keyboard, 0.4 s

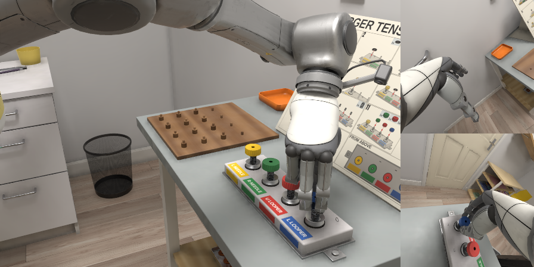R 155 333 499, 0 100 0, -39 0 -92, 19, tips 15 32 134, 26 68 135, 7 66 135, -11 47 60. L -96 135 1251, 0 100 0, -97 0 -24, 104, tips 9 10 133, 25 -112 135, 6 -113 135, -11 -113 131. Base. Camera 1222, -2 41 91, 100 4 0

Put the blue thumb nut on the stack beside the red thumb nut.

R> d2 f1 w1 q9 z2 thumb 2 -16 4 index 1 10 3 middle 0 7 3
